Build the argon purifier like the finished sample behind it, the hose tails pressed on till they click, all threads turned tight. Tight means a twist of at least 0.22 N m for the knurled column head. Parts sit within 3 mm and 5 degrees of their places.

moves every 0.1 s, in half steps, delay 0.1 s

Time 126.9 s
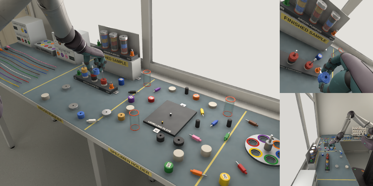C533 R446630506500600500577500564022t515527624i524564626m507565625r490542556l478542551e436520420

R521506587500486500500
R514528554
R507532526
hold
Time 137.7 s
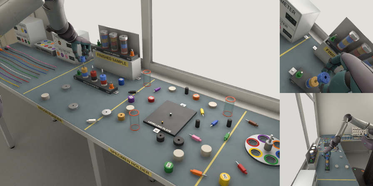C533 R422634539500600500549500587022t515527624i524564625m506564625r490543556l478541550e431531444

R501512497
R499512498
R501512497
R501510497
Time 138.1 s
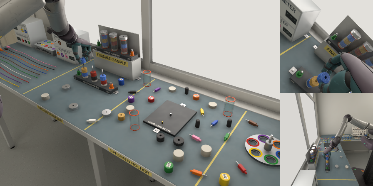C533 R422636539500600500549500587022t515527624i524564625m506564625r490543556l478541550e431532445

hold
hold
hold
hold
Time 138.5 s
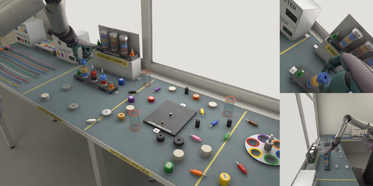C533 R422638539500600500549500587022t515527624i524564625m506564625r490543556l478541550e431533445

R498512497
R498526497
R498538497e509532509
R499538498t501511497i499494498m500496498
R501528497t500504499i500498499m500499499
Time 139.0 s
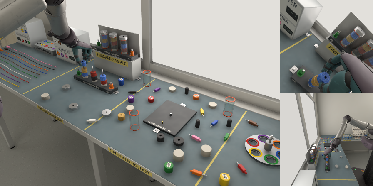C533 R422642539500600500549500587022t515527624i524564625m506564625r490543556l478541550e432536446

Rt500499500i500501500m500501500
Rt500497500i500503500m500503500
Rt500495500i500505500m500505500
Rt500493500i500508500m500508500r500500503l501498502
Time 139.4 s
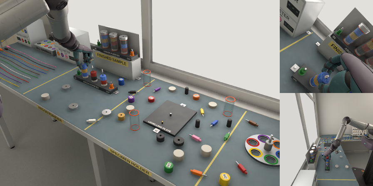C533 R422644539500600500549500587026t515525624i524566625m506566625r490543556l478541550e432538447

Rt500496500i500506500r500499504l500498505
Rt500499500i500503500r500498507l500499504
Rr500499504l500499506
R498490497r500501503
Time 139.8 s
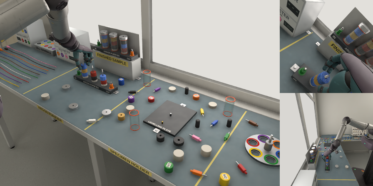C533 R422644539500600500549500587039t515520624i524574625m506574625r490541562l478539555e432538447

R498472497r500500502l501500504
R502446492r500500502
R510416481
R521408463500508500500r500499501
